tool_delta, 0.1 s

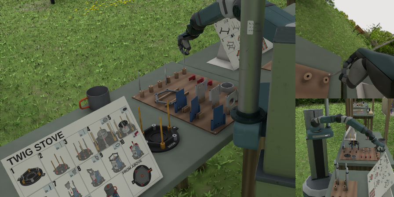R 111 648 1565, -4 99 9, -37 -10 92, 0, tips 18 37 106, 19 53 108, 7 44 68. Base. Camera 737, -5 49 87, 100 10 0

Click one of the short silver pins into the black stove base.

R499500492t501505497i501495498m500500497 B500500500
